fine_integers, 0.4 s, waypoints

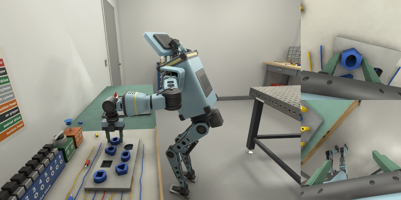R 307 -303 331, 0 0 -100, 0 -100 0, 110. L 183 700 34, 0 0 -100, -89 -46 0, 58. Base. Camera -381 1263 528, 48 -81 -33, -87 -49 -4
30717,-30296,33093,-31374,-6,8,11000,18265,70045,3374,-26833,16274,-20,5805,0,0,0

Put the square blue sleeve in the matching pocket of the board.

30719,-30282,33110,-31375,-8,6,11000,18276,70063,4279,-26822,16263,-56,5801,-9,23,0
